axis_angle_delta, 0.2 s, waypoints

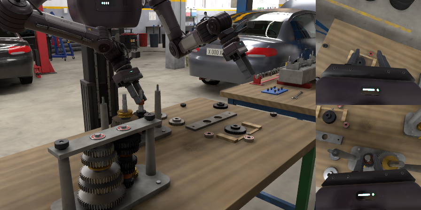R 371 -20 148, 50 25 -83, 45 -89 1, 26. L 593 303 245, 50 27 -82, 47 -88 0, 53. Base. Camera 1292 -513 439, -82 50 -29, 53 85 -1

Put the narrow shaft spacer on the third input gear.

right position: 0.0 0.1 -2.7; rotation: 0.94 -0.12 0.32 0.2; gripper: 0.0
left position: 0.0 0.0 0.0
base: -0.1 0.0 0.0
